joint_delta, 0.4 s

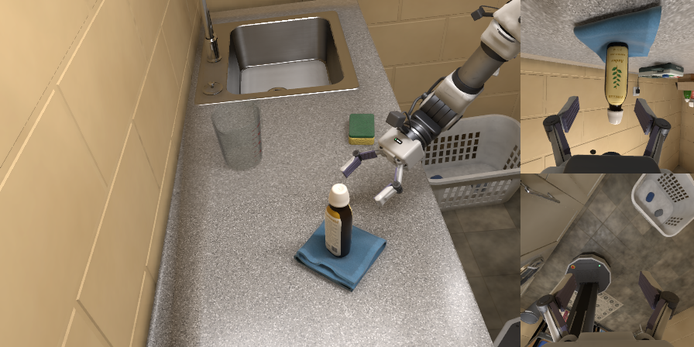R joints 142 -1 102 0 -40 0, 562 -254 97, 0 0 -100, 0 -100 0, 96. L joints 135 -13 111 -80 -58 -27, 569 369 141, 22 89 -40, -97 24 0, 87. Torso joints 661. Camera 215 907 803, 56 -46 -69, -71 -69 -11

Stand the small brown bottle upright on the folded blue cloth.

R501500501501501500500 L480461308660435312500
